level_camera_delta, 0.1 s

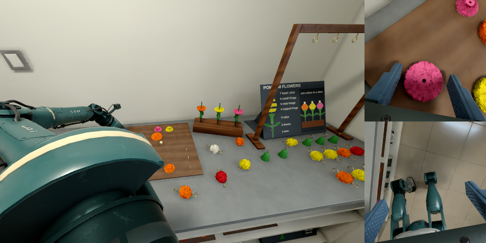R 380 120 -5, 0 100 0, 58 0 -82, 110. L -303 456 608, 42 81 40, 68 0 -73, 65. Base. Head 55 32. Camera 494, 0 54 84, 100 0 0

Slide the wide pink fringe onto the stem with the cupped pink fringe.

R500500500 L500512499500500500500 B500500500
